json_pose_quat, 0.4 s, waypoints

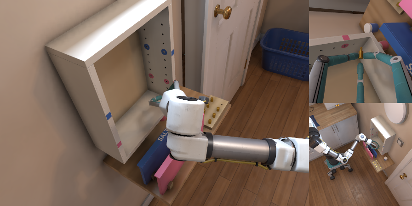R 699 -352 191, 62 -52 -59, -3 73 -68, 15, tips 0 -11 200, 10 7 200, -16 9 200. Base. Camera 326 82 759, 49 -49 -72, -77 -62 -10
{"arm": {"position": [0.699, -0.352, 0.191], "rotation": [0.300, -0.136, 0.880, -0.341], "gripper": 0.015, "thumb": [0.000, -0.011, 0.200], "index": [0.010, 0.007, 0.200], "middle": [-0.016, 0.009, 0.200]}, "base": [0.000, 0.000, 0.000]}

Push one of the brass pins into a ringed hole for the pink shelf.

{"arm": {"position": [0.797, -0.352, 0.195], "rotation": [0.274, -0.220, 0.780, -0.518], "gripper": 0.000, "thumb": [0.000, -0.006, 0.199], "index": [0.003, -0.001, 0.197]}, "base": [0.000, 0.000, 0.001]}
